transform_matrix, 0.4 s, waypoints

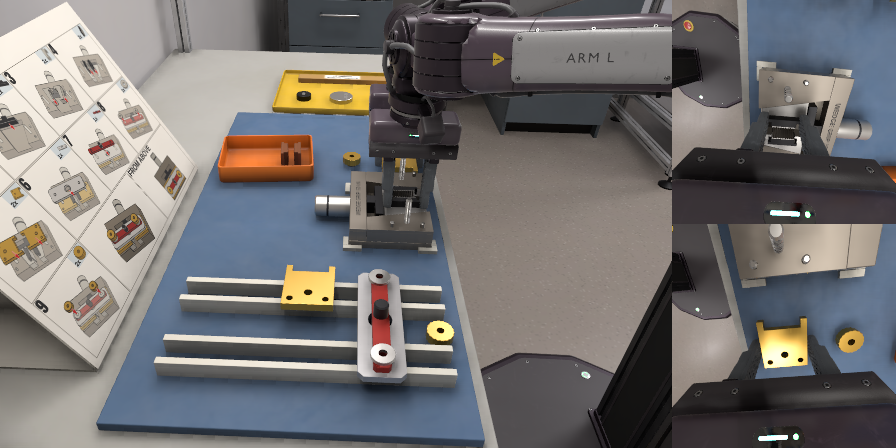R 417 -142 25, 1 0 -100, 100 1 1, 58. L 419 28 57, 0 0 -100, 100 2 0, 39. Base. Camera 490 641 450, 3 -81 -59, -100 -5 2
right matrix: -0.014 1.000 0.007 0.417 1.000 0.014 0.000 -0.142 0.000 0.007 -1.000 0.025; gripper: 0.058
left matrix: -0.018 1.000 0.002 0.419 1.000 0.018 0.000 0.028 0.000 0.002 -1.000 0.057; gripper: 0.039
base: 0.000 0.000 0.000

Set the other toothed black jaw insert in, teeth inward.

right matrix: -0.015 1.000 0.007 0.417 1.000 0.015 0.000 -0.142 0.000 0.007 -1.000 0.025; gripper: 0.048
left matrix: -0.017 1.000 0.002 0.418 1.000 0.017 0.000 0.028 0.000 0.002 -1.000 0.056; gripper: 0.054
